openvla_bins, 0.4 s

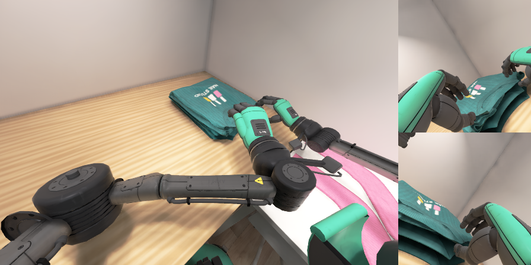R 244 -87 543, -48 -8 87, -25 -94 -22, 31, tips 15 24 124, 21 70 125, 4 69 125, -12 68 122, -28 71 109. L 132 -27 395, -7 -2 100, 5 100 2, 33, tips 15 -23 125, 21 -70 125, 4 -71 125, -13 -71 121, -27 -72 110. Base. Head -20 32. Camera 379, 9 -69 -72

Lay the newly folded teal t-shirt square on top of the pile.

133 131 124 125 131 127 82 128 128 128 128 128 128 128 128 128 128 128 128 128 128 128 128 128 128 128 128 128 87 128 128 128 128 128 128 128 128 128 128 128 128 128 128 128 128 128 128 128 128
